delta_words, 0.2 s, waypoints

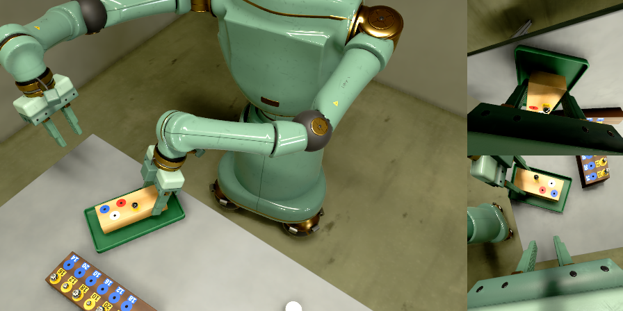R -359 679 608, 21 97 -15, -58 -1 -81, 34. L -187 811 529, -38 91 -19, 43 -1 -90, 60. Camera 851, 0 78 63, 100 0 0

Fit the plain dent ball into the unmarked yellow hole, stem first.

R right 0 L down 5 away 1 tipaway 0 close 16
